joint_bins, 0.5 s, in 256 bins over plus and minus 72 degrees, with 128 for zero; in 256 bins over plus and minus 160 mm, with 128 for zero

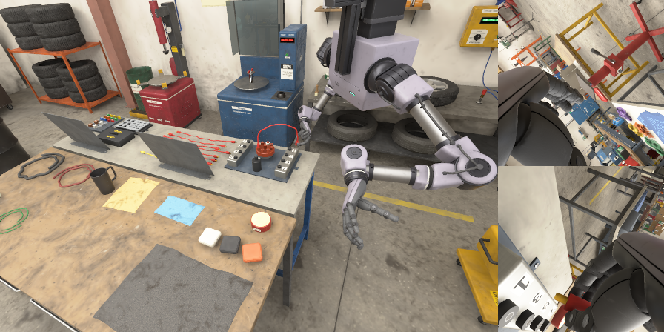R joints -54 37 84 -46 57 -52, 141 -321 124, 85 36 -38, -47 84 -25, 10, tips 15 33 124, 22 59 126, 5 59 125, -12 43 56, -28 41 51. L joints -27 62 131 -18 -101 0, 318 585 446, -25 95 -18, -93 -19 30, 96, tips 15 12 123, 26 -105 124, 5 -106 125, -16 -106 122, -40 -102 103. Torso joints 693. Base. Camera 706 929 1019, -15 -77 -61, -96 25 -8

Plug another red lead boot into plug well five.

130 103 131 142 119 122 1 128 128 128 128 128 128 128 128 128 128 128 128 128 128 128 128 128 128 128 128 128 255 128 128 128 128 128 128 128 128 128 128 128 128 128 128 128 128 128 128 128
